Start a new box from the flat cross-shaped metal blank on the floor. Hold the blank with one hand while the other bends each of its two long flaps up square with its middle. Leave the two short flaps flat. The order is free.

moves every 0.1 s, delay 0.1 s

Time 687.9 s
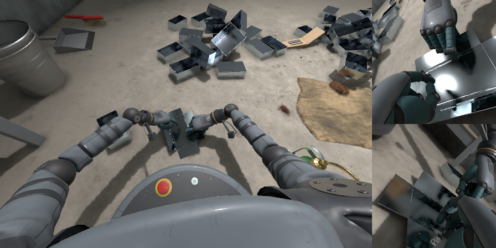C560 R509661329470595502407471480026t517518607i516576608m506543574r491540566l479539560e567602279 L474654332500600500421500439000t532422594i529390621m505460564r490462559l478463555e418592266 E490560

hold
hold
L500500499
L500501499
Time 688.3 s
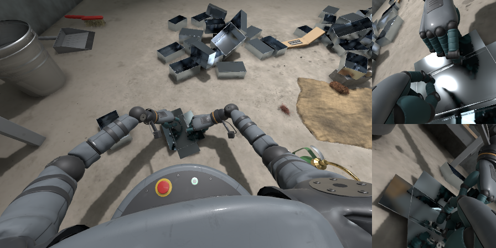C560 R509661329470595502407471480026t516518607i516576608m506543574r491540566l479539560e567602279 L476655334500600500421500439000t532422594i529390621m505460564r490462559l478463555e421593268 E490560

L500507500
L500513500
L500516499
L499515499500499500500
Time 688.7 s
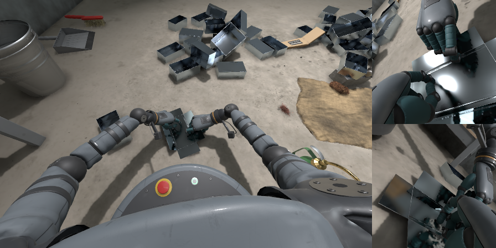C560 R509661329470595502407471480026t516518607i516576608m506543574r491540566l479539560e567602279 L476658334500600500421500439000t532422594i529390621m505460564r490462559l478463555e422594268 E490560

Rt500501499 L498514498
L497513496
R498496501t501502497 L496512495i498504502
Rt500503497 L495511494i498505502
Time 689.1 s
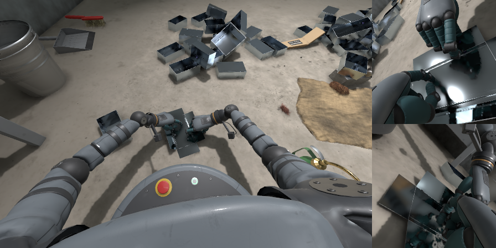C560 R509661329470595502407471480028t516516608i516576608m506543574r491540566l479539560e567602279 L476661335503600502421504438000t532422594i530386619m505460564r490462559l478463555e423595267 E490560

Rt500503497 L495512494
L495512494497500504500
Rt500503497 L495512494i497508504
L496512495i497510505
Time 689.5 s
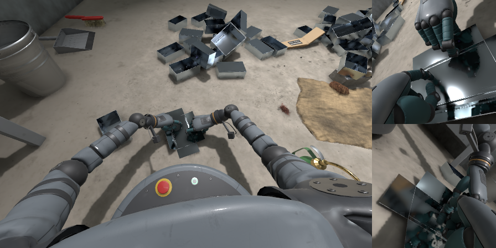C560 R509661329469595502407470480027t517517607i516576608m506543574r491540566l479539560e566602279 L476662334504600503421505438000t532422594i530382617m505460564r490462559l478463555e422596266 E490560

Li497512505
Rt499502497 Li497512505
Rt499502497 Li497513506r500501500
R499496501 Li497515506
R499497501501500499500t498502497 Li497516506
R498502500503500493500 Li496518507
